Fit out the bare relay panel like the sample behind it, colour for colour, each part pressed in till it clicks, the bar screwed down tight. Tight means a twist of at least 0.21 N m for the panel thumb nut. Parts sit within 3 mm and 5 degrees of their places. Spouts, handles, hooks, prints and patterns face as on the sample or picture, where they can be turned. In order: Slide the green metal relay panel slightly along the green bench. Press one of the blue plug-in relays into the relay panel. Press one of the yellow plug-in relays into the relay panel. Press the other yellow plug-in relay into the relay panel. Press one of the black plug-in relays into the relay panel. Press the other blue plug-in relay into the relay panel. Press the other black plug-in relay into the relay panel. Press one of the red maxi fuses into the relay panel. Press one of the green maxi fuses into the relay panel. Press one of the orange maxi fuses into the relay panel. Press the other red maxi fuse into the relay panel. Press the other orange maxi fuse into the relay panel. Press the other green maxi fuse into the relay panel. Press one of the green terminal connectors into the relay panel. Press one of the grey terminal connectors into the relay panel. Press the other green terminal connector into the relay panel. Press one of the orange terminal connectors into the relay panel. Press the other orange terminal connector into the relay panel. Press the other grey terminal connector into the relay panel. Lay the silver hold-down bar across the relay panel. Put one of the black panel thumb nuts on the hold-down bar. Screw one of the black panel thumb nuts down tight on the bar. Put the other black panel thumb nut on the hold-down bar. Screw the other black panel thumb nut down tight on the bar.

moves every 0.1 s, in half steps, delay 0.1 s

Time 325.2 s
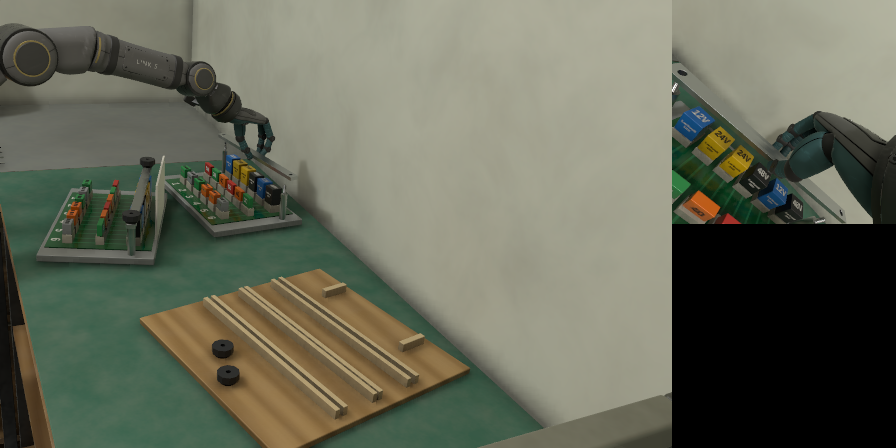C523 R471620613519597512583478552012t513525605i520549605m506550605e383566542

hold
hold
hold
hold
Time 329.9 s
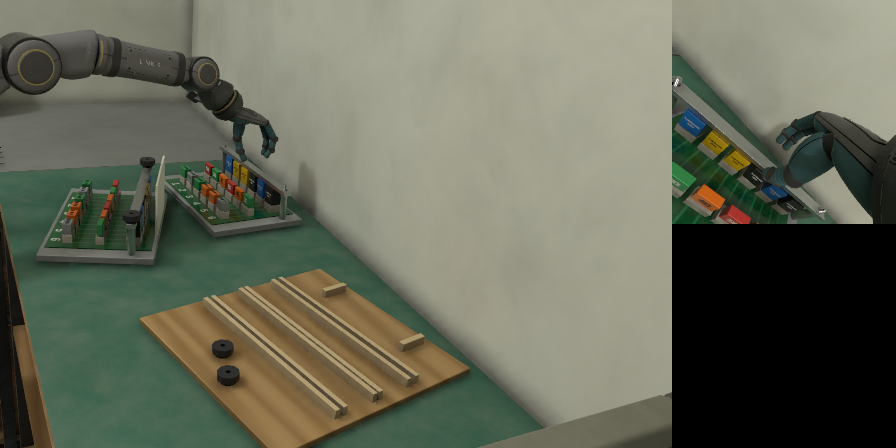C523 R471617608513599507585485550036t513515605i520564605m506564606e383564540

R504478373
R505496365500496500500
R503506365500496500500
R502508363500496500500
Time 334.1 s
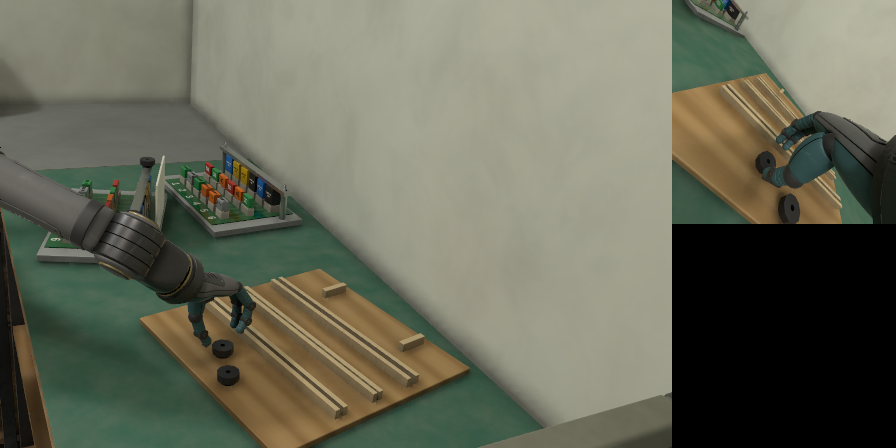C523 R476637465514598512575481563036t513515605i520564605m506564606e378572454

R502532502
R502520502
hold
hold
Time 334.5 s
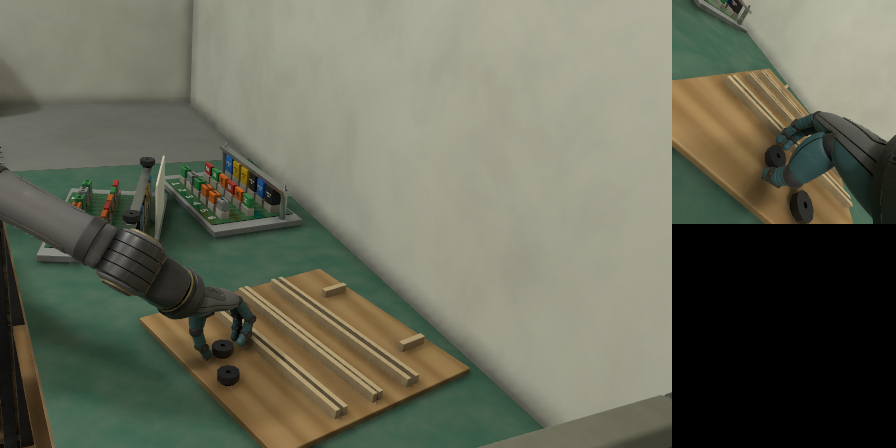C523 R476641465514598512575481563036t513515605i520564605m506564606e379574454

Rt500504500i500497500m500496500
Rt500506500i500495500m500494500
Ri500495500m500494500
Rt500506500i500495500m500494500
Rt500505500i500494500m500494500
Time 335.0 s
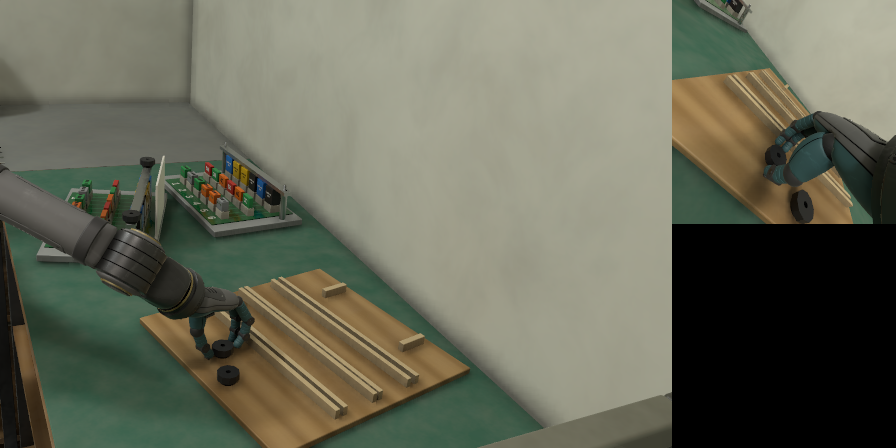C523 R476641465514598512575481563027t513519605i520559605m506558606e379574454

Rt500500499i500494500m500499500
Rt500503500i499499500m499498499
Rt500508498i499498499m499496498
Rt501512498i499497499m499494498
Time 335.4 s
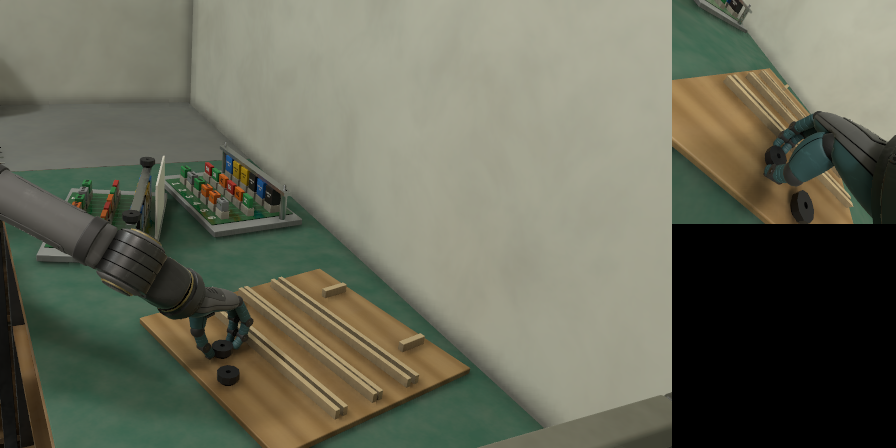C523 R476641465514598512575481563025t513519605i520556606m505557606e379574454

Rt501513497i499495499m500494498
Rm500493498
Ri499495498
hold
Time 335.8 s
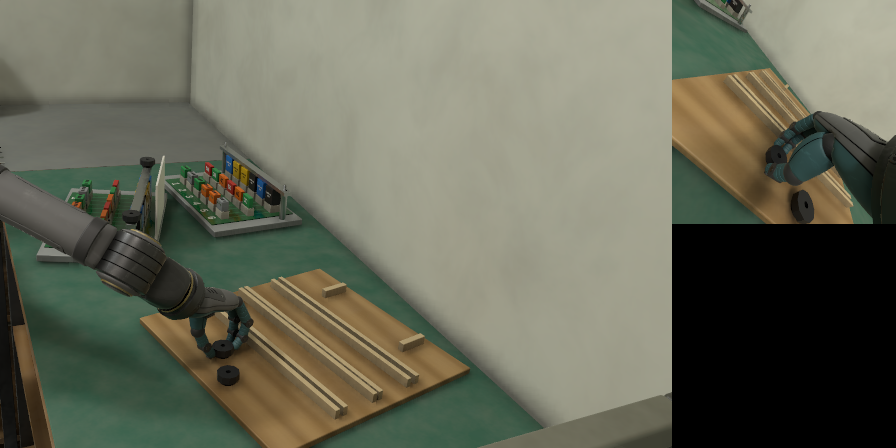C523 R476641465514598512575481563023t513521604i520556606m505556606e379574454

hold
R501472504500502498500
R501444516
R505426548500504500500t500510498m500494498
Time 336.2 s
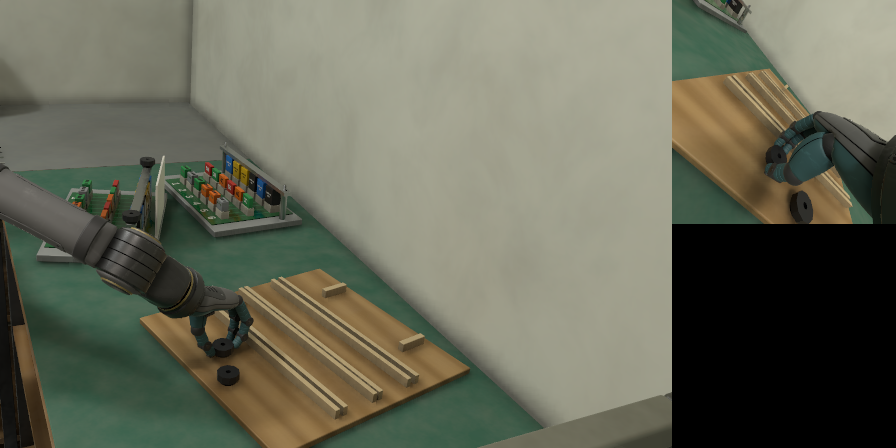C523 R476638466515598512576481562023t513521605i520556605m505556606e378572454

R509434588502504500500t500509498i500497499m500495498
R512454618502506502500
R515468632500508500500i500497500
R516476635500510500500
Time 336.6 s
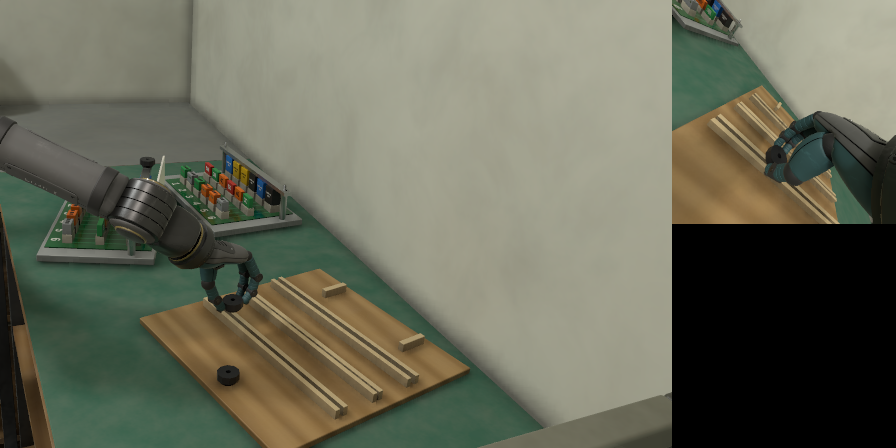C523 R478628483515598512578481560023t513520605i520556605m505556606e379562460

R514478638500510500500
R514478636502510500500
R514478636502510500500
R516478635502510500500
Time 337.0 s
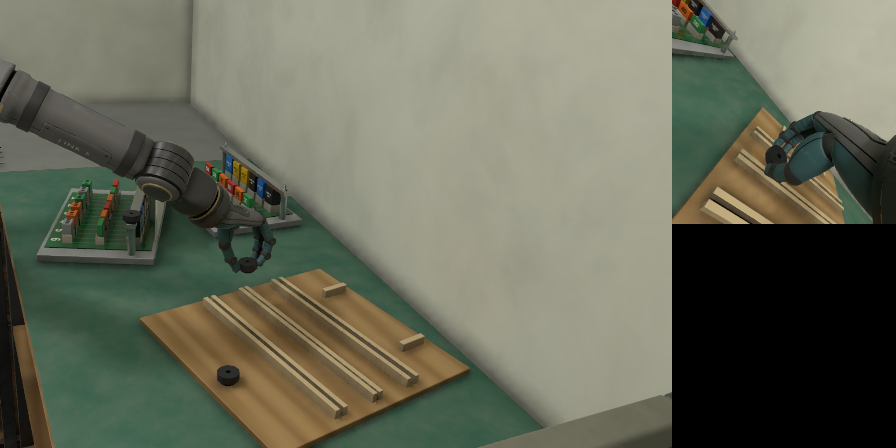C523 R481625506516598511581481555023t513520605i520556605m505556606e382554471

R516480637500512500500
R514480638500512500500
R514478638500512500500
R514478636502512500500
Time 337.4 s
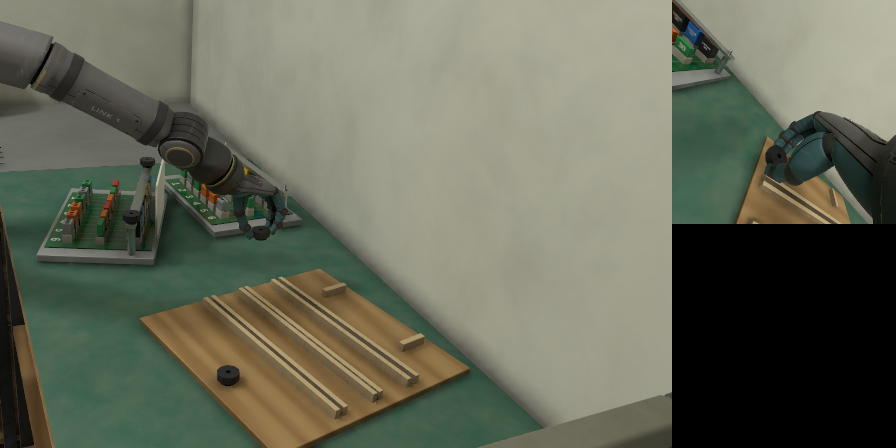C523 R483621529516598511585481549023t513520605i520556606m505556606e386549488

R516478635500510500500
R516478635500510500500
R516478635500510500500
R514480638502510500500
